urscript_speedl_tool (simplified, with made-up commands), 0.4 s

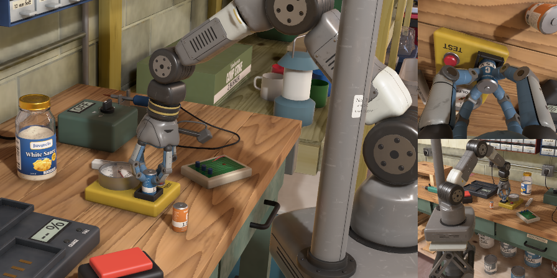R -81 567 1229, -15 99 1, -75 -11 -65, 21, tips 0 -17 120, 17 0 120, 0 17 120, -17 0 120. Camera 640, 2 37 93, 100 -6 0

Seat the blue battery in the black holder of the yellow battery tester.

speedl(in_tool([0.005, -0.004, 0.024, 0.00, 0.00, 0.00]), a=5)
rq_move(243)
set_thumb([0.000, 0.000, 0.000])
set_index([0.000, 0.000, 0.000])
set_middle([0.000, 0.000, 0.000])
set_ring([0.000, 0.000, 0.000])
